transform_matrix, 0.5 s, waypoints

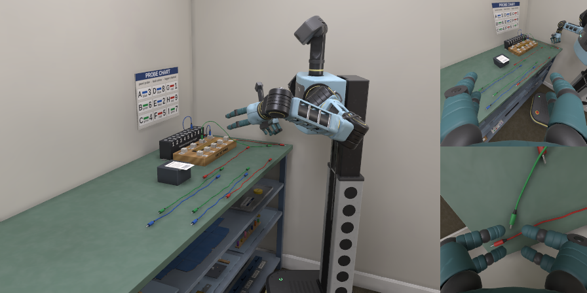R 165 -569 63, 1 0 -100, 63 -78 1, 20, tips 19 -18 109, 19 18 109, -19 19 109, -19 -19 109. L 360 461 392, 31 -86 -40, -94 -34 0, 112, tips 19 66 131, 19 -66 131, -19 -66 131, -19 66 131. Base. Camera 443 1759 685, 1 -96 -28, -100 -1 0
right matrix: 0.776 0.631 0.010 0.165 0.631 -0.776 -0.002 -0.569 0.007 0.007 -1.000 0.063; gripper: 0.020; thumb: 0.019 -0.018 0.109; index: 0.019 0.018 0.109; middle: -0.019 0.019 0.109; ring: -0.019 -0.019 0.109
left matrix: 0.135 -0.940 0.314 0.360 -0.381 -0.342 -0.859 0.461 0.915 -0.004 -0.404 0.392; gripper: 0.112; thumb: 0.019 0.066 0.131; index: 0.019 -0.066 0.131; middle: -0.019 -0.066 0.131; ring: -0.019 0.066 0.131
base: 0.000 0.000 0.000

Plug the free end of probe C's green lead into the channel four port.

right matrix: 0.786 0.618 0.006 0.163 0.618 -0.786 -0.003 -0.570 0.003 0.006 -1.000 0.060; gripper: 0.021; index: 0.019 0.019 0.109; middle: -0.019 0.019 0.110; ring: -0.019 -0.018 0.109
left matrix: 0.136 -0.940 0.314 0.361 -0.381 -0.342 -0.859 0.461 0.915 -0.003 -0.404 0.392
